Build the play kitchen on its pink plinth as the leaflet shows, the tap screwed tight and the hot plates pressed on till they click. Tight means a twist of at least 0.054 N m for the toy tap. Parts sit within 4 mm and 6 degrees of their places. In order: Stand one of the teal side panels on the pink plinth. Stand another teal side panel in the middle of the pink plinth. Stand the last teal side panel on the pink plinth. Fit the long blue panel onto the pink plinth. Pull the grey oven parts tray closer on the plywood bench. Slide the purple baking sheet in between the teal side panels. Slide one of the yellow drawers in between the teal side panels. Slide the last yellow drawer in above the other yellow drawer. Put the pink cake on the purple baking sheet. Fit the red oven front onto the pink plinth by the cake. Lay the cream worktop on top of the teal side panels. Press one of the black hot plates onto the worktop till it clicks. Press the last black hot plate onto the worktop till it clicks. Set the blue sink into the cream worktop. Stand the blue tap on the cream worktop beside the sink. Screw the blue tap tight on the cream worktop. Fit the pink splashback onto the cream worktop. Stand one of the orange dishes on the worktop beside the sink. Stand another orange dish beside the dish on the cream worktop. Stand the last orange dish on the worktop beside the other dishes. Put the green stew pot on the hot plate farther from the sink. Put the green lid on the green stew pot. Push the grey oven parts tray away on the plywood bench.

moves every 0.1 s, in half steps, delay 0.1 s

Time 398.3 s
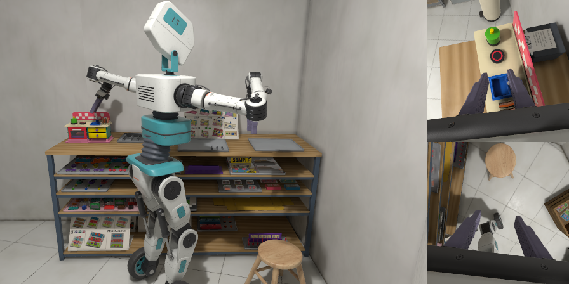C515 R552580622500600500518500402070e547540552 L293584767448586498498501600040e329515695

L608496502498506496500
L608498502498506496500e503498517
L608496502497506497500e504504525
L609496503497508497500
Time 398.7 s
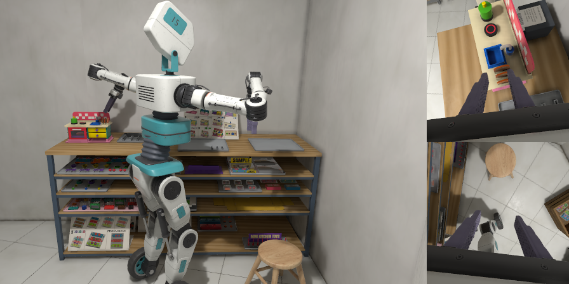C515 R552580622500600500518500402070e547540552 L317583768449586500503502600040e330513697

L610496502498508496500
L609494500498508496500
L606492500498508496500e517496549
L606492500497510497500e526474551
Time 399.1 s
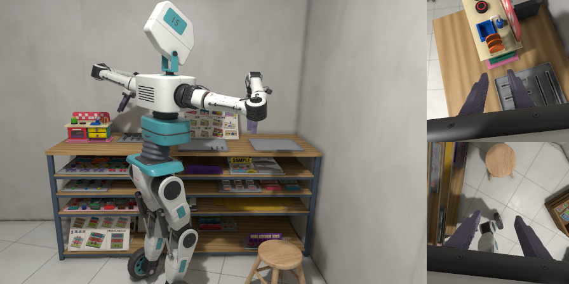C515 R552580622500600500518500402070e547540552 L341582769451587502510503599040e332513705

L606490498497512497500e532468554
L607490496497514497500e534470554
L606488495497516494500e542468552
L600486492497518494500e541470544
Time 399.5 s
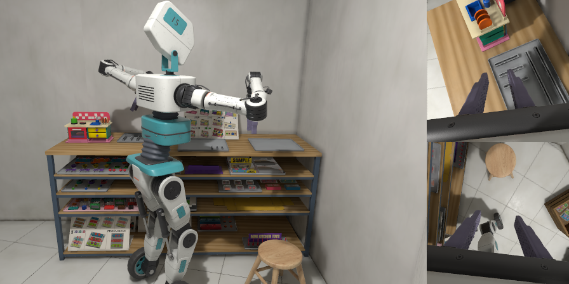C515 R552580622500600500518500402070e547540552 L365579769453588506520504598040e338507717

L584484488496520493500e534476531
L536480485494524495500e505478491
L484478479494526495500
L440478477494524495500
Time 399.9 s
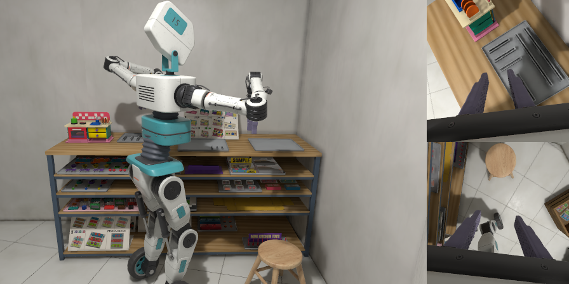C515 R552580622500600500518500402070e547540552 L377575767457590510536507593040e344501722

L413480476494522495500
L400484478496518496500e453516383
L396486483497514497500e451556400
L399490485497512500500e462562418
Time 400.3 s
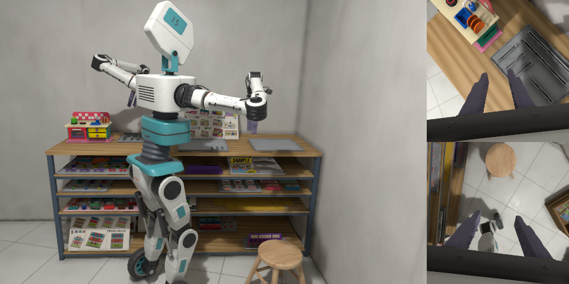C515 R552580622500600500518500402070e547540552 L358571761462592514550508586040e336500699

L403492487497510500500e471568432
L405490488499508501500e470608453
L403490489499506501500e475642480
Re500504500 L399492491499506501500e489646498
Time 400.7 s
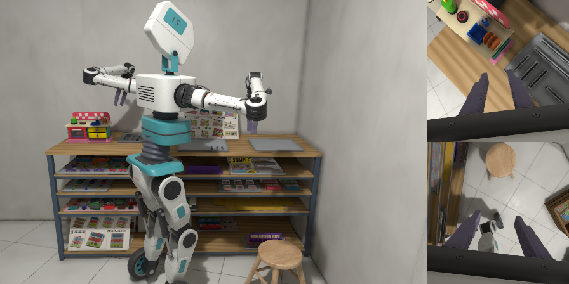C515 R552580622500600500518500402070e547540552 L337569757465592516557508582040e328519682

L408494491497506503500e500614503
L446496493497502503500e503554506
L482496499e502512510
hold
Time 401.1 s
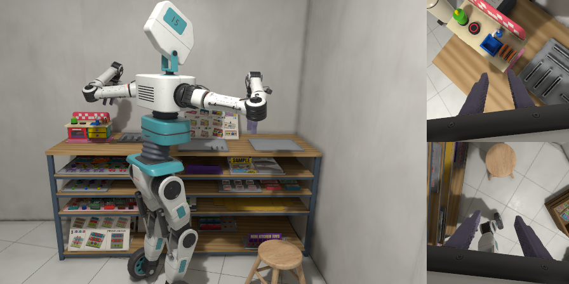C515 R552580622500600500518500402070e547540552 L322569755466593515560509579040e327542682

hold
hold
hold
L513502504500504500484
L528504505497510500500e499480501
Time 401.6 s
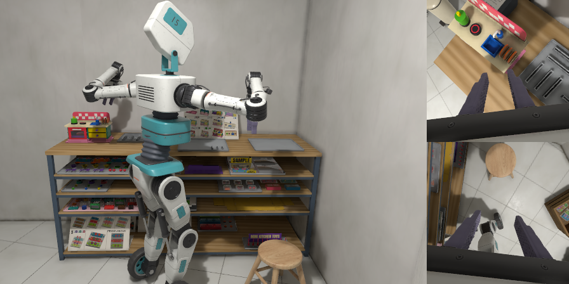C515 R552580622500600500518500402070e547540552 L322568756465592515560510580040e327542682

L553508511496520499500e497464500
L573510516494526497500e497448509
L587512518491530497500e499444518
L594514519490534496500e501460534
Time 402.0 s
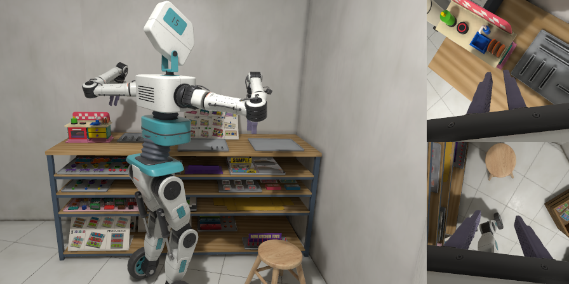C515 R552580622500600500518500402070e547540552 L332570758467593517570512571024e326535683

L596516521491534495500e505478548
L596514521491534495500e506472549
L595514518490534496500e509470555
L595514518491534497500e512470558
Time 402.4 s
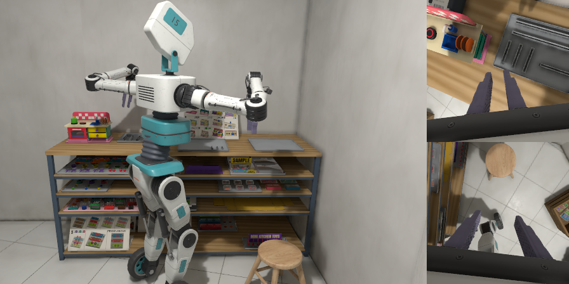C515 R552580622500600500518500402070e547540552 L353573763474595518586514549024e327527693

L594516519493536496500e519472562
L594516519491534495500
L595514518491534495500
L595514518491534495500
